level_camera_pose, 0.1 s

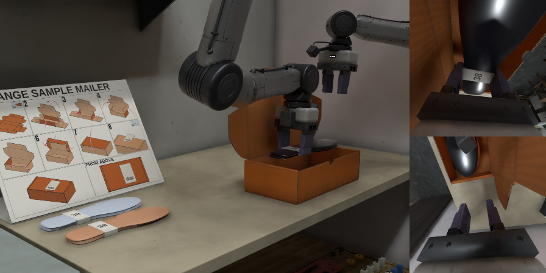R 357 159 1453, -8 99 -9, -72 1 70, 35. L 221 288 1287, -6 100 -6, 72 0 -70, 54. Base. Camera 1193, 0 20 98, 100 1 0
R589540613492599491428501570035 L555572572494600494572500430054 B500500500

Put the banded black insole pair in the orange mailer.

L555574572494600494572500430040
